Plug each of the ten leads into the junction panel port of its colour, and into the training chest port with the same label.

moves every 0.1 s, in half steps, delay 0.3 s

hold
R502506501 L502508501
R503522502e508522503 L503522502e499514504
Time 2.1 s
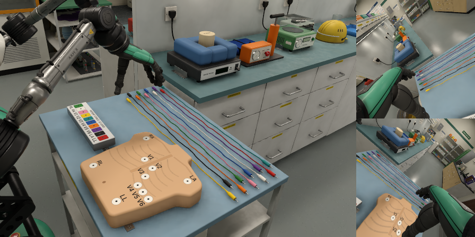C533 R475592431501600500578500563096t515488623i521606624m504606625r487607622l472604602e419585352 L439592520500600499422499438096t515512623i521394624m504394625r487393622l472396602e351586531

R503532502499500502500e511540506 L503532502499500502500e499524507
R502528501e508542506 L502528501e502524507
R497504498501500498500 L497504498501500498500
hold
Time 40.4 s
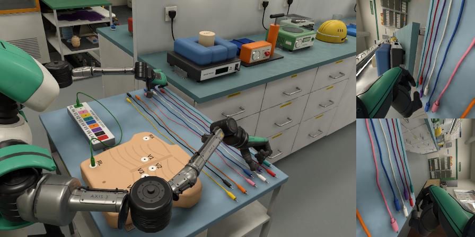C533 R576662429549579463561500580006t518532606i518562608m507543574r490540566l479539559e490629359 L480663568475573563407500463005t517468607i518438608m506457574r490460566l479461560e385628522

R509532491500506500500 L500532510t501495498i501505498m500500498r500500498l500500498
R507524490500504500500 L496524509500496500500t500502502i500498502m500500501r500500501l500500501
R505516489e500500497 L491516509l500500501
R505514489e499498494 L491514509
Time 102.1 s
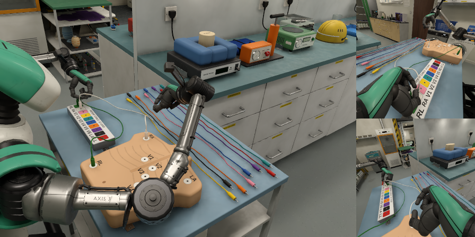C533 R486626459432573506509500600005t518533607i518562608m507543574r490540566l479539559e490633364 L404655516494573432400500509000t517463606i519444607m506457574r490460566l479461560e309625514

L498518493
L498522499
L500524500
L500526500i500500501
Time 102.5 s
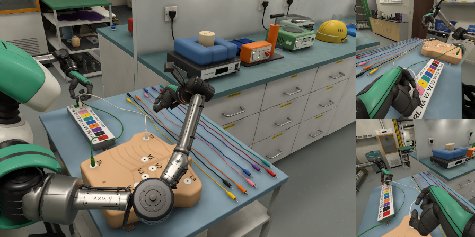C533 R486626459432573506509500600005t518533607i518562608m507543574r490540566l479539559e490633364 L404656513494573432400500509000t517463606i519443607m506457574r490460566l479461560e308625513

L499530502t498499501i500501501
L499524502t499494498i501505499m500500498r500500498l500500498
Lt499489495i501509496m500500497r500500497l501500497
Lt499484492i502513493m500500497r500500497
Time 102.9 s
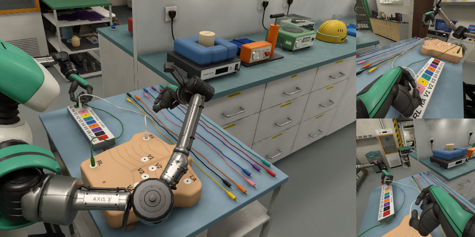C533 R486626459432573506509500600005t518533607i518562608m507543574r490540566l479539559e490633364 L404658513494573432400500509000t520463605i519444606m506457574r490460566l479461560e308624513

Lt500483491i503514493m500500497r500500497l501499497
Lt500482491i503515493m500500497r500500497
Lm500500497r500500497l500500498
Lm500500497r500500497l500500498
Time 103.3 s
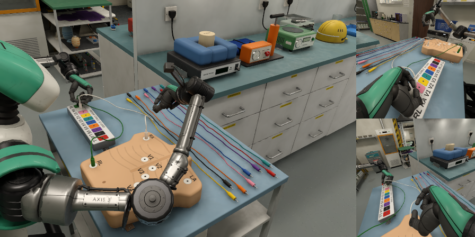C533 R486626459432573506509500600005t518533607i518562608m507543574r490540566l479539559e490633364 L404659513494574432400501509000t521463604i519444605m507456571r490460563l479461557e308625513

hold
Lt499483491i503513494m500500497r500499497l500499498
hold
L497518500t498485492m500500498
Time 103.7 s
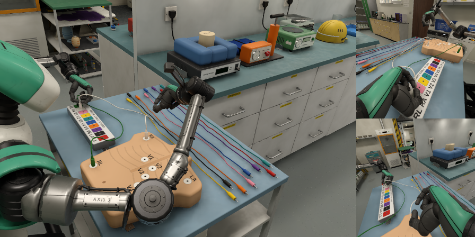C533 R486626459432573506509500600005t518533607i518562608m507543574r490540566l479539559e490633364 L404659513494574432400501509000t522462605i519444605m507456567r490460558l479460553e308625513

L497508500t497491496i501507498m500500502r500501502l501500501
L497498500t496500500i499499502r500501506l501502503
L497490500t496505502i499494503m500500507l500501506
R504498498498502499500 L499478502502500501500t496506501i499493502
R517498490494506491500 L501460513509496504500t498506501i499495501m499500506r500500502l500500503
R533498482489510485500 L504448525518490506500t500502500i500499500m500500503r500500502l500500502
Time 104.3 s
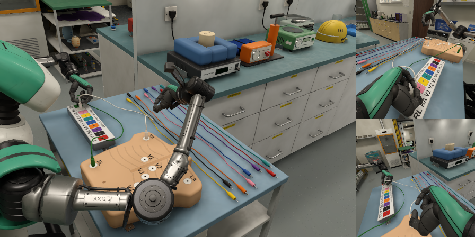C533 R486626459432573506509500600005t518533607i518562608m507543574r490540566l479539559e490633364 L404658513494573432400500509000t521463605i519444606m507456567r490460560l479460554e308625513

R547498477485514479500 L507444538526486509500m500500501r500500502
R556500474483518475500 L517448545529486511500
R562502469483518473500 L535458543531484512500r500500501
R568506465481518471500 L552468541531484512500
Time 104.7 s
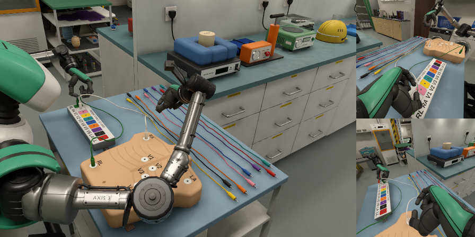C533 R490625457437577506513504599005t518533607i518562608m507543574r490540566l479539559e490630363 L404651517494578437400497506007t517469606i518438608m506457575r490460564l479461559e308624513

R572508463481518471500 L562476538533484512500
R570510465483518473500 L567480537533484512500
R570510465483518473500e497476488 L568480535533484512500e584506534
R569510464480518473500 L570482534533484512500
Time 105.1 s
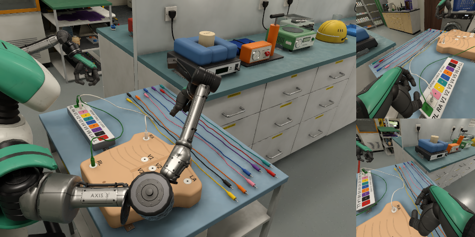C533 R504626450453588502528512595005t518533607i518562608m507543574r490540566l479539559e490625361 L411642527493589455401488493006t518468606i518438608m506456574r490460566l478461560e317626519

R569512464480520473500 L568486532533484512500
R565518468481518471500 L566496531533484512500
R563524472481518471500 L565504530533484512500
R559528474483518473500 L560512529533484512500
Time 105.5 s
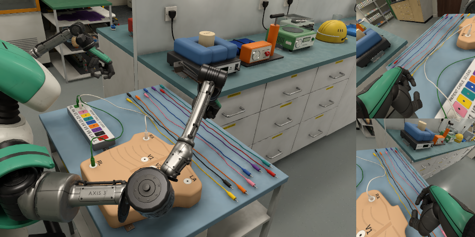C533 R520629442472596495544518588005t518533607i518562608m507543574r490540566l479539559e489620359 L425638536488597477404483477006t518468606i518438608m506456574r490460566l478461560e335628527

R555532476483518473500 L559520528533484512500
R552538476481518471500 L557526527535486510500
R550542479481518471500 L554534527533486512500e555494496
R549546481482518474500 L553540526533484512500
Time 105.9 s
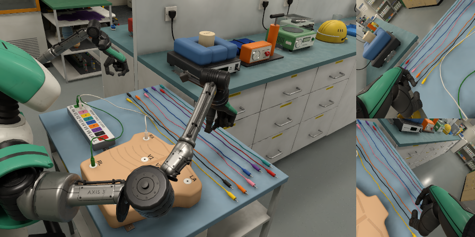C533 R534634435490598484559519578005t518533607i518562608m507543574r490540566l479539559e489619358 L439639543481598498410482461006t518468606i518438608m506456574r490460566l478461560e352627529

R545550483482518474500 L551544525533484512500
R543552485483518473500e502508501 L549550524533486512500
R543552485483518473500 L549554524533486512500
R545552483483518473500 L548554525533484512500
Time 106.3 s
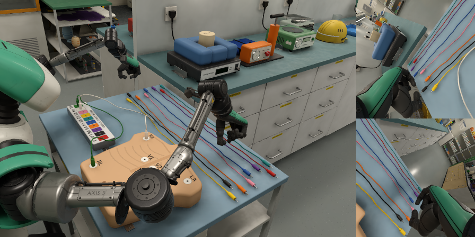C533 R548644429508595469574515565005t518533607i518562608m507543574r490540566l479539559e489621357 L452646551470593521418486445006t518468606i518438608m506456574r490460566l478461560e368626528

R543552485483518473500 L548552525532486514500
R541548485483516475500 L545548523531488512500
R531538488487514481500 L537540517523490509500
R520526493491510486500 L523528512518492506500
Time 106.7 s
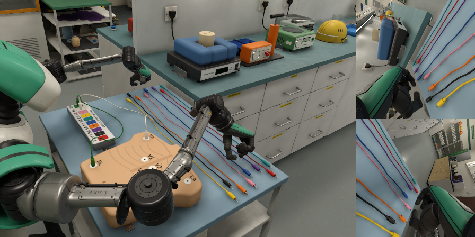C533 R556653426520588456584508554005t518533607i518562608m507543574r490540566l479539559e490623358 L461655556460584536425493434006t518468606i518438608m506456574r490460566l478461560e378628525

L510514507
R500502500
hold
L498502499
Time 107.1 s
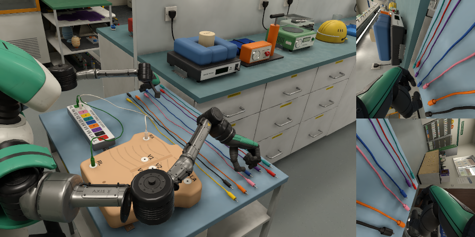C533 R564662422527579445590501544005t518533607i518562608m507543574r490540566l479539559e490626362 L468662561451574546431500428006t518468606i518438608m506456574r490460566l478461560e390631520

hold
hold
R502510497 L499512502500496500500e507496498
R505526494 L498528506500490500500
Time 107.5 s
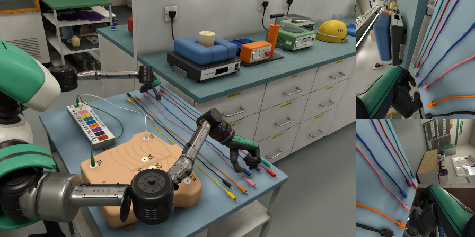C533 R564662422527579445590500544005t518533607i518562608m507543574r490540566l479539559e490626362 L468663561451573547431501428006t518468606i518438608m506456574r490460566l478461560e390631520

R508536493 L499534509500488500500
R508534493500498500500 L499534509499490502500
R506524492 L495526511500494500500
R505518489 L493518510
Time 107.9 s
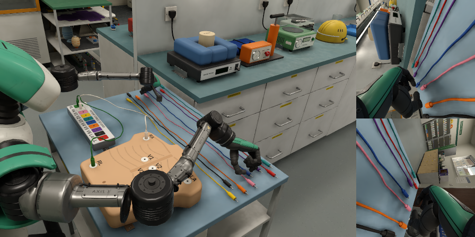C533 R565666422527579445590500544005t518533607i518562608m507543574r490540566l479539559e490628362 L468667562449573545435500424006t518468606i518438608m506456574r490460566l478461560e392632518

R505514489 L493514510
R504514491 L494514508
R505510494 L495512506
Rt500499500
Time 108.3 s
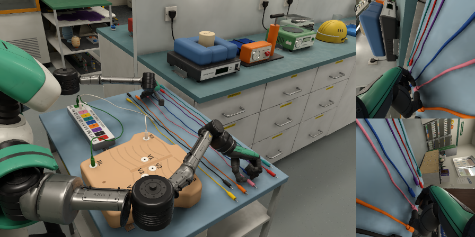C533 R566671420528579445589500545005t518533607i518562608m507543574r490540566l479539559e490630361 L467672564447573543438500422006t518468606i518438608m506456574r490460566l478461560e392634518

R500504500
Rt500500501
Rt500504501i500496501 Lt500496501i500504501
Rt500504500
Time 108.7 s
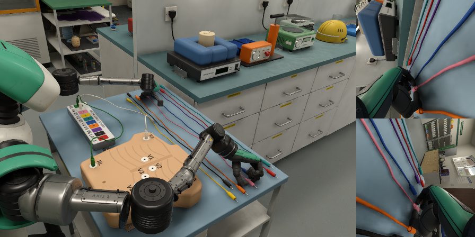C533 R567672419528579445589500545005t517533606i518561607m507543574r490540566l479539559e490631360 L467673565447573543437501422005t517468606i518438607m506456574r490460566l478461560e392634518

Ri501495500
Rt500499499i500499499 Lt501501500i500501500
Rt501504497i501494497m500500498r500501498l500500499 Lt502496497i501506497m500500498r500499498l501500498
Rt502509495i502490495m500500497r500500497l501500497 Lt502490495i502510495m500500497r500500497
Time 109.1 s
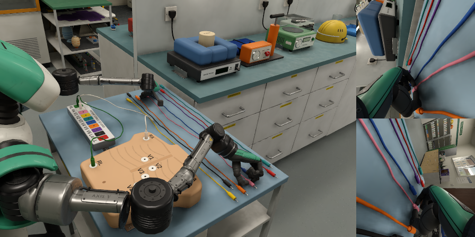C533 R567672419528579445589500545001t517535607i518560608m507543574r490540566l479539559e490631360 L467673565447573543437501422002t517465606i518440608m506456574r490460566l478461560e392634518

Rt501511494i502488494m500500497r500500497 Lt502488494i502512494m500500497l501500497
Rt501511494m500500497r500500497l501501497 Lm500500497r500500497
Rt501512494i502488494m500500497r500500497 Lm500500497r500500497l500500498
Rm500500497r500500497l500500498 Lm500500497r500500497l500500498
